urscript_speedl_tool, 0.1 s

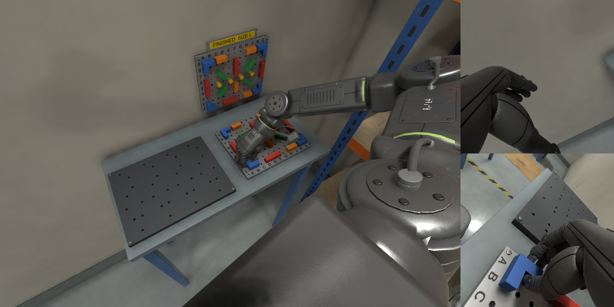R 54 561 391, -2 100 1, -87 -1 -49, 10, tips 12 27 104, 20 50 105, 5 50 105, -9 35 47, -18 35 43. L -426 271 107, 0 100 0, 62 0 -78, 81, tips 13 10 103, 18 -89 104, 3 -90 105, -11 -90 102, -24 -88 86. Base. Head -38 53. Camera 1480, 0 80 60, 100 0 0

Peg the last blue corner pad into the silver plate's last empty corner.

speedl(in_tool([0.003, -0.001, 0.027, 0.00, 0.00, 0.00]), a=5) # right
rq_move(255) # right
set_thumb([0.000, 0.000, 0.000]) # right
set_index([0.000, 0.000, 0.000]) # right
set_middle([0.000, 0.000, 0.000]) # right
set_ring([0.000, 0.000, 0.000]) # right
set_little([0.000, 0.000, 0.000]) # right
speedl(in_tool([0.000, 0.000, 0.000, 0.00, 0.00, 0.00]), a=5) # left
rq_move(0) # left
set_thumb([0.000, 0.000, 0.000]) # left
set_index([0.000, 0.000, 0.000]) # left
set_middle([0.000, 0.000, 0.000]) # left
set_ring([0.000, 0.000, 0.000]) # left
set_little([0.000, 0.000, 0.000]) # left
set_base([0.000, 0.000, 0.00])
set_head([0.00, 0.00])
